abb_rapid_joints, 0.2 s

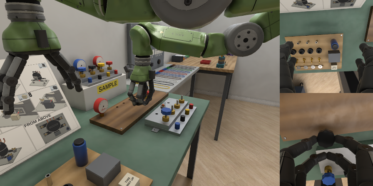R joints -24 1 43 55 138 122 -107, 498 -13 62, 1 1 -100, -3 -100 -1, 31, tips 18 -24 146, 18 23 146, -18 6 141, -18 -6 141. L joints 16 -2 72 40 124 142 -161, 528 323 193, 0 0 -100, 0 -100 0, 126, tips 18 74 147, 18 -74 147, -18 -74 147, -18 74 147. Torso joints 838. Base. Camera 156 473 323, 55 -76 -35, -81 -59 0
T_ROB_R: MoveAbsJ [-23.8,0.6,43.2,55.4,138.3,121.6,-106.6], vmax, fine, tool0;
T_ROB_R: g_MoveTo 30.6;
T_ROB_R: Set_thumb [18.4,-23.7,146.1];
T_ROB_R: Set_index [18.4,22.9,146.2];
T_ROB_R: Set_middle [-18.4,5.6,140.8];
T_ROB_R: Set_ring [-18.4,-5.7,140.9];
T_ROB_L: MoveAbsJ [15.7,-2.1,72.4,39.7,124.3,142.4,-161.4], vmax, fine, tool0;
T_ROB_L: g_MoveTo 126.1;
T_ROB_L: Set_thumb [18.4,74.0,146.6];
T_ROB_L: Set_index [18.4,-74.1,146.5];
T_ROB_L: Set_middle [-18.4,-74.1,146.5];
T_ROB_L: Set_ring [-18.4,74.1,146.5];
Set_torso [838.0];
Set_base [0.0,0.0,0.0];

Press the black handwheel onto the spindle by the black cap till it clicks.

T_ROB_R: MoveAbsJ [-22.7,-14.7,53.4,63.7,134.6,127.6,-123.4], vmax, fine, tool0;
T_ROB_R: g_MoveTo 15.9;
T_ROB_R: Set_thumb [18.4,-1.8,138.0];
T_ROB_R: Set_index [18.4,-6.7,133.9];
T_ROB_R: Set_middle [-18.4,-4.1,135.5];
T_ROB_R: Set_ring [-18.4,4.0,135.6];
T_ROB_L: MoveAbsJ [15.7,-1.8,72.1,39.7,124.4,142.1,-161.2], vmax, fine, tool0;
Set_base [0.1,0.0,0.0];
